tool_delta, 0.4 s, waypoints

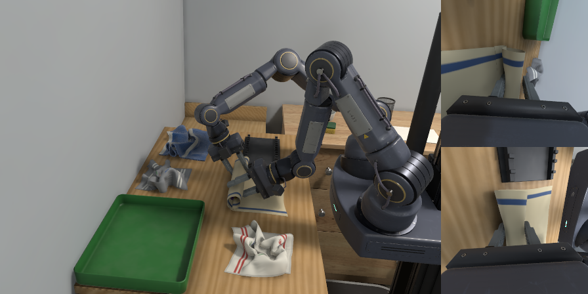R 79 675 1152, 50 87 -6, 86 -50 -11, 40. L 58 674 1032, -86 50 11, -50 -86 8, 35. Base. Camera 706, 1 46 89, 100 -2 0

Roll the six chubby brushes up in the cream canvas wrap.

R500500500500500500498 L500501492501500499507 B500500500
